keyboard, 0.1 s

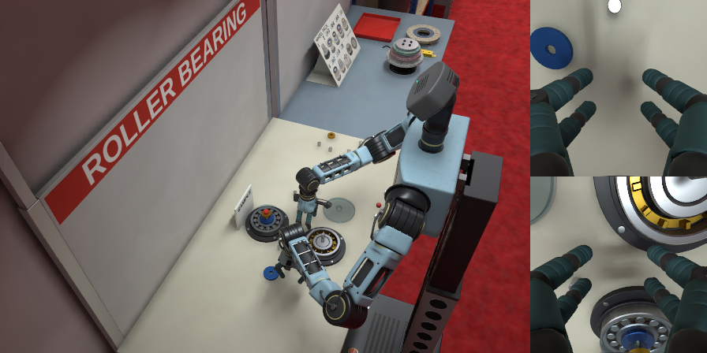R 87 1433 1132, 0 100 0, -37 0 -93, 49, tips 19 -31 131, 19 34 131, -19 35 131, -19 -37 131. L 22 1411 876, 0 100 0, 93 0 -37, 44, tips 19 29 131, 19 -31 131, -19 -31 131, -19 31 131. Base. Camera 1499, -4 72 69, 100 5 0

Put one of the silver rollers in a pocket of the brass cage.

R> a5 f1 w9 q4 x5 index 0 -2 0 middle 0 -3 0 ring 0 -2 0 L> d4 f8 w9 q3 x12 thumb 0 -7 -1 index 0 10 -2 middle 0 10 -2 ring 0 -10 -2
